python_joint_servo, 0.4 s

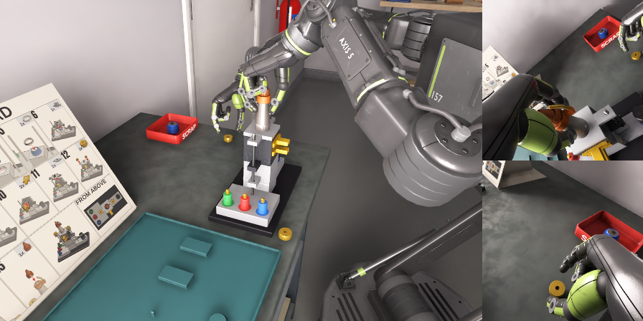R joints 94 71 -111 98 -83 28 -150, 525 -304 42, 0 47 -88, 100 0 0, 23, tips 15 20 124, 15 73 125, 6 43 74, -10 40 66, -21 39 59. L joints 87 16 -64 100 62 -90 46, 485 -43 221, 2 -1 -100, -85 52 -2, 16, tips 16 -30 125, 24 -61 125, 6 -61 126, -10 -43 56, -22 -42 51. Torso joints 320. Base. Camera 632 605 507, -13 -84 -53, -99 15 1
right.servo_j([1.638, 1.243, -1.941, 1.704, -1.446, 0.482, -2.612])
right.gripper.move(0.023)
right.move_thumb(0.015, 0.020, 0.124)
right.move_index(0.015, 0.073, 0.125)
right.move_middle(0.006, 0.043, 0.074)
right.move_ring(-0.010, 0.040, 0.066)
right.move_little(-0.021, 0.039, 0.059)
left.servo_j([1.510, 0.278, -1.111, 1.753, 1.076, -1.566, 0.798])
left.gripper.move(0.016)
left.move_thumb(0.016, -0.030, 0.125)
left.move_index(0.024, -0.061, 0.125)
left.move_middle(0.006, -0.061, 0.126)
left.move_ring(-0.010, -0.043, 0.056)
left.move_little(-0.022, -0.042, 0.051)
torso.move(0.320)
base.move(0.000, 0.000, 0.000)

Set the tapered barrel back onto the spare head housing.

right.servo_j([1.634, 1.239, -1.950, 1.700, -1.443, 0.470, -2.616])
right.move_thumb(0.015, 0.020, 0.125)
right.move_middle(0.006, 0.044, 0.074)
right.move_little(-0.021, 0.040, 0.060)
left.servo_j([1.496, 0.282, -1.118, 1.761, 1.064, -1.556, 0.801])
left.gripper.move(0.003)
left.move_thumb(0.016, -0.031, 0.124)
left.move_middle(0.006, -0.060, 0.126)
left.move_ring(-0.010, -0.043, 0.055)
torso.move(0.324)
